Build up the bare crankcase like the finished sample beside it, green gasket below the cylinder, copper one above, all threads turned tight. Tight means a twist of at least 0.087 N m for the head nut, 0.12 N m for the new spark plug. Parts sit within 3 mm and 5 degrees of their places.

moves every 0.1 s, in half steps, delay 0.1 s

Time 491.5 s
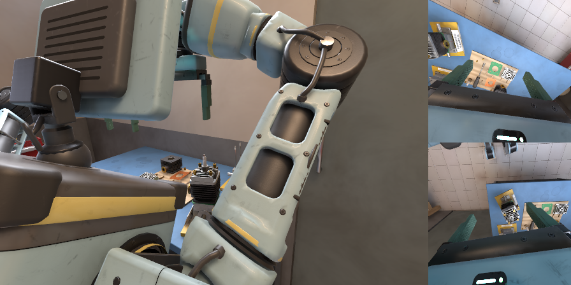C518 R480522370500600501409500541110e535501327 L418541425500600500409500541110e349516405

hold
B500500497
B501500490
B501500481
B502501471
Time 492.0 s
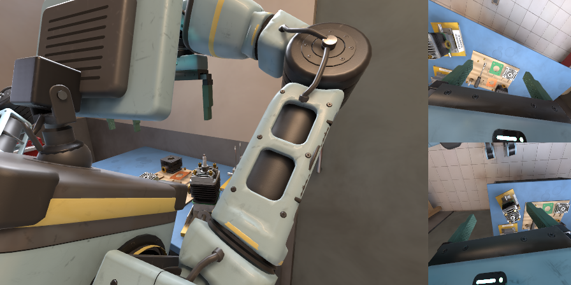C518 R482522368500600501410500543110e536501324 L422541426500600500410500544110e353516407

B503501462
B503501453
B503501446
B504501439
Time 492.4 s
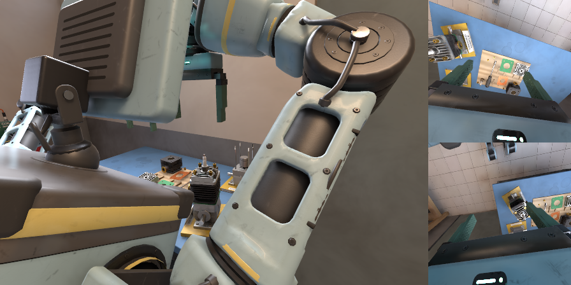C518 R492522361500600501417500555110e539501310 L440541427500600500417500556110e369516418

B505501433
B505501428
B505501424
B505501421
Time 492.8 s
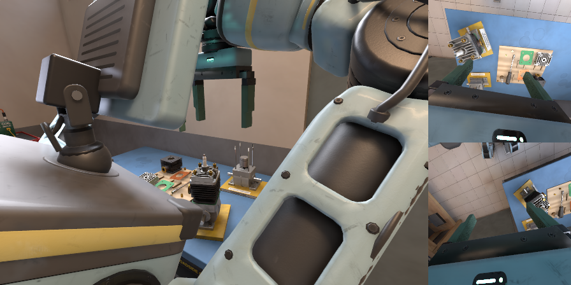C518 R505522348501600500431500572110e540501288 L468541423500600500431500573110e397516429

B506501420
B506502420
B505502421
B505501423
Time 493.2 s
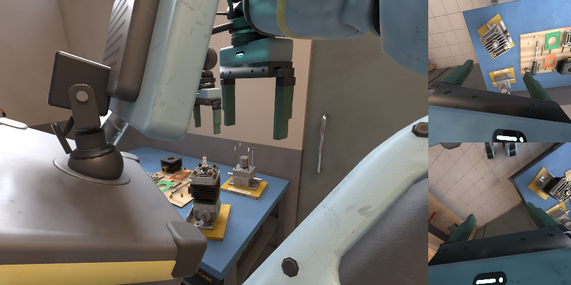C518 R516522330501600500450500587110e535501263 L499541412500600500451500587110e431516435

B505501427
B505501431
B504501436
B504501443
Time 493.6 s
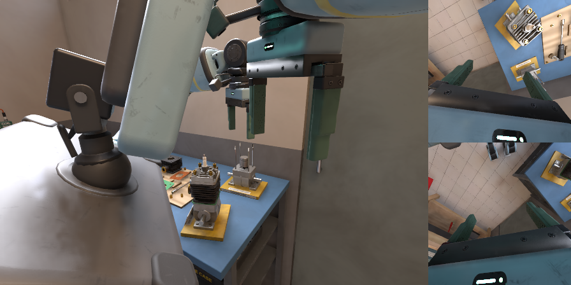C518 R521522314501600500467500595110e529501247 L520541397500600500468500595110e454516434

B503501451
B503501459
B502501467
B502500477
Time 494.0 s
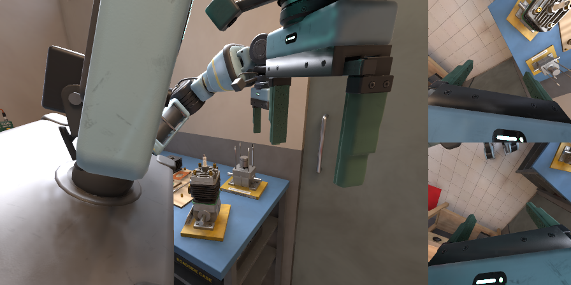C518 R523522301501600500482500598110e519501231 L534541384500600500483500599110e479516429

B501500487
hold
hold
B500500500
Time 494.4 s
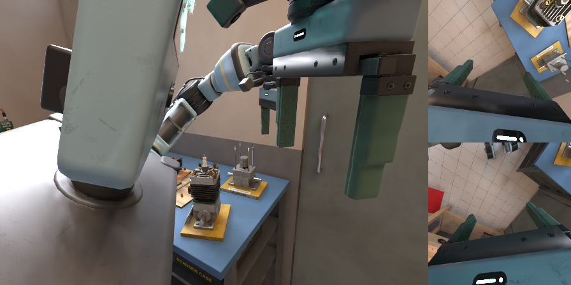C518 R523522299501600500485500599110e517501229 L536541381500600500486500599110e482516428

R500498500e508506502 L500502500
R500492500e520512509
R500486500e520508509 Le499492502
R500480500e510494506 L502502501e498488503
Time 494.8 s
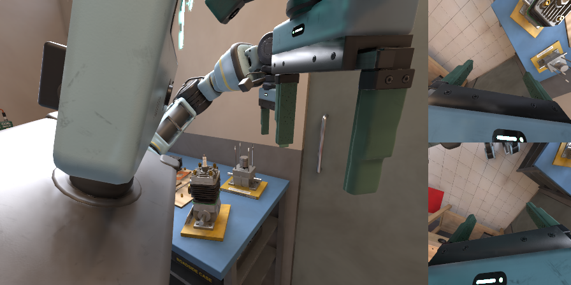C518 R523520299501600500485500599110e520502231 L537541381500600500486500599110e482515428

R498474499e501480503 Le497484505
R498468499e496470500 Le496480507
R498466499501500498500e494464499 L500502500e496478507
R497462501e491460499 L500504500e494474506
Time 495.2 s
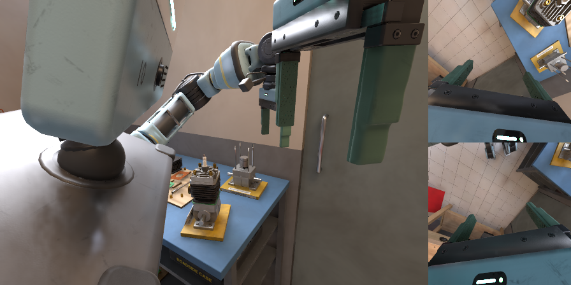C518 R522513299501600500485500599110e520496231 L537541381500600500486500599110e481511429

R500460500e492460502 Le494474506
R500458500e492460502 Le494472506
R498458499e490458501 Le494470503
R498458499e490458501 Le494470503
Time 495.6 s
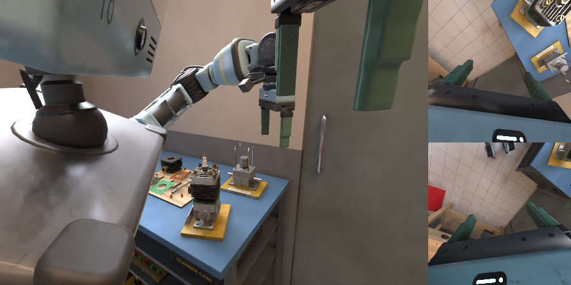C518 R522504299502600501485500599110e517487231 L537541381500600500486500599110e479505430

R500460500e490458501 Le493468500
R502464501e488458500 Le491464499
R502470501e488462500 L500500500e490466497
R500474500e490470501 Le493472496
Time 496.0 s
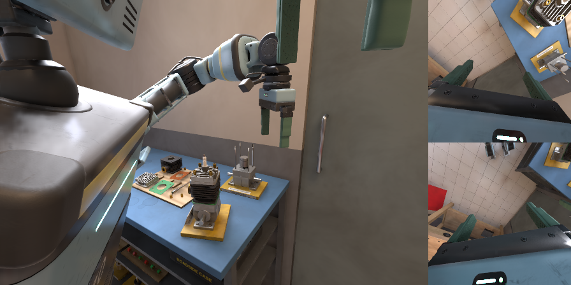C518 R522495299502600501485500599110e515478231 L537541381500600500486500599110e477497430

R502480501e492478502 Le493478496
R503484499e494482503 L499498502e495482497
R504490500e496488502 Le495488497
R504496500499500502500 L500496500
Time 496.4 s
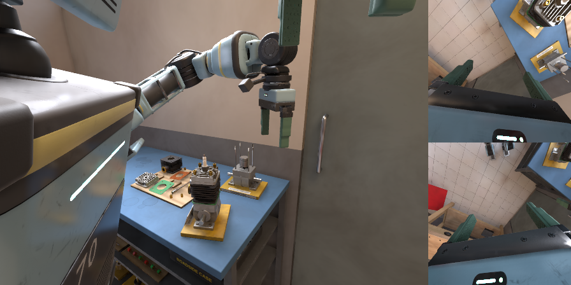C518 R523492299501600501485500599110e513474231 L537541381500600500486500599110e476493429

hold
hold
hold
hold
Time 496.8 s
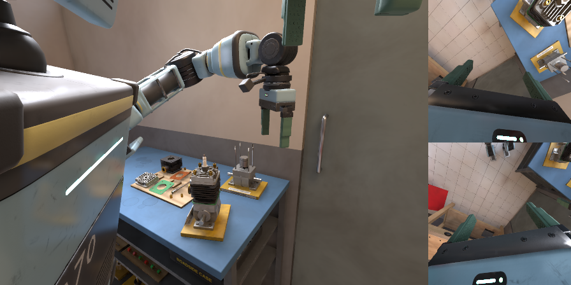C518 R523492299500600500485500599110e514474231 L537541381500600500486500599110e476493429

L497494501
L491478508500498500500
L476464518501494498460
L445474542501486498460
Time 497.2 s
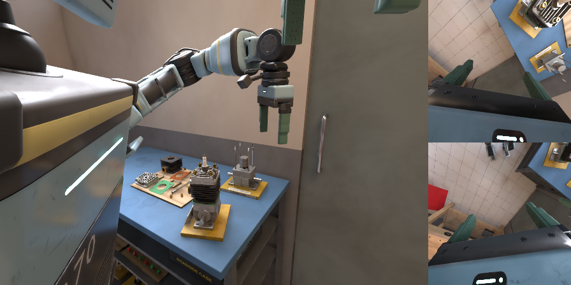C518 R523492299500600500485500599110e514474232 L534537383500600500484500599110e473492431

L416494565503478499460
L401514579504476498460
L400526581504476498460e389550563
L400534581503474499460e388560553
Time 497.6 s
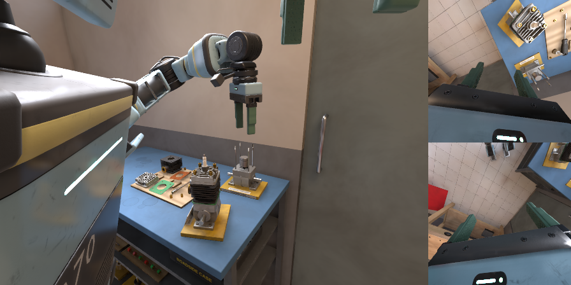C518 R523492299500600500485500599110e514474232 L514539399502600503467498594053e453500443

L401538579503474499472
L402540577502474497500
L402542577502476497500
L402542577504476498500
